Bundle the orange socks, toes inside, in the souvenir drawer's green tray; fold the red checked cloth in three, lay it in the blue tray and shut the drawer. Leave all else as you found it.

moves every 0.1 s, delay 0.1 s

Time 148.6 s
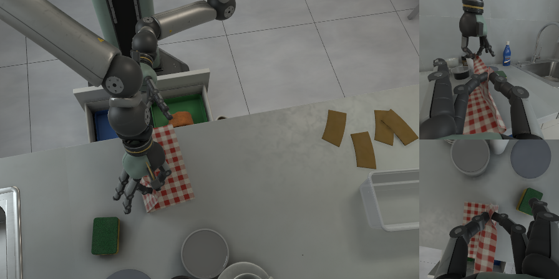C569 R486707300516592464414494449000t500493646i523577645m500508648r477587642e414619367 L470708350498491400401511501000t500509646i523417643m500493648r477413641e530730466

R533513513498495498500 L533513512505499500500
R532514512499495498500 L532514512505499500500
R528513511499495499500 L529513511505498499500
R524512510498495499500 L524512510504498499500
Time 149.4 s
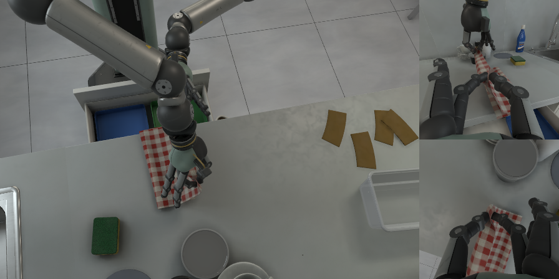C569 R509718307523589462421494439000t500493646i523577645m500508648r477587642e429630371 L493719357501502400401513499000t500509646i523417643m500493648r477413641e548721477

R499515501 L500515501504497499500
R489514497501501500500 L488514497503498499500
R480513495502503501500 L480512495503498499500
R477511493502504501500 L477511494503498499500
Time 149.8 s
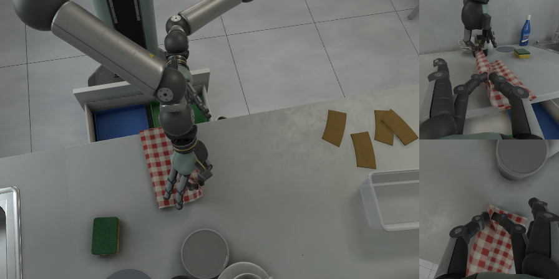C569 R507725306523590462421495439000t500493646i523577645m500508648r477587642e428635369 L491727356505508400401514496000t500509646i523417643m500493648r477413641e543723476

R476511493502504501500 L476511493503498499500
R477511493502504502500 L477511493503498499500
R478512494502503502500 L478511494502498499500
R480512495502503501500 L481512495502498499500
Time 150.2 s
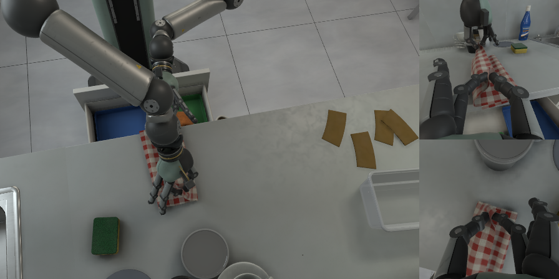C569 R497731303519591464418495444000t500493646i523577645m500508648r477587642e424637367 L481732353509511401402516493000t500509646i523417643m500493648r477413641e531729473

R482513495501503501500 L482513496e481507490
R484514495501502501500 L484513496501499499500
R484515496501502501500 L486514496501498498500
R485515496501503501500 L486514497501498498500
